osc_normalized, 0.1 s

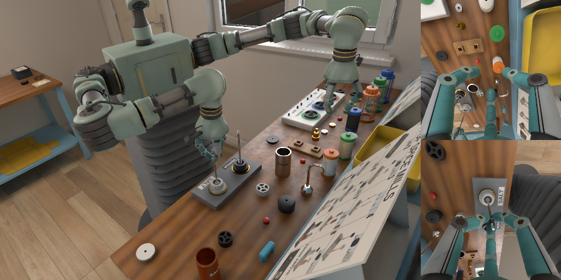R 433 -6 168, -11 -1 -99, -96 24 10, 7, tips 0 -11 146, 10 6 146, -10 6 146. L 557 379 236, 0 0 -100, 81 59 0, 47, tips 0 32 147, 27 -16 147, -28 -16 147. Base. Camera 1023 -326 680, -73 39 -56, 54 84 -11

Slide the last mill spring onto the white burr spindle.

[0.004, -0.001, -0.049, 0.029, 0.099, -0.005, 1.00, 0.000, 0.000, 0.000, 0.000, 0.000, 0.000, 0.000, 0.000, 0.000, 0.000, 0.000, 0.000, 0.000, 0.000, 0.000, 0.33, 0.000, 0.000, 0.000, 0.000, 0.000, 0.000, 0.000, 0.000, 0.000, 0.000, 0.000, 0.000]
